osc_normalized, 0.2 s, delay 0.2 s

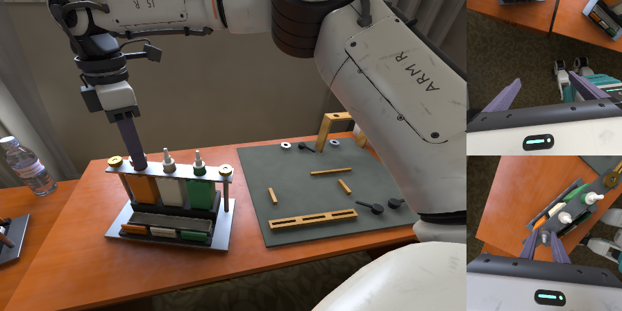R 541 -69 164, 0 0 -100, -100 0 0, 33. L 280 301 366, 0 0 -100, 0 -100 0, 128. Base. Head -34 37. Camera 141 -48 432, 66 -44 -61, -56 -83 0

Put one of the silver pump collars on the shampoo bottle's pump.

[-0.002, 0.001, -0.002, -0.002, 0.002, -0.044, 0.25, 0.000, 0.000, 0.000, 0.000, 0.000, 0.000, -1.00, 0.000, 0.000, 0.000, 0.000, 0.000]
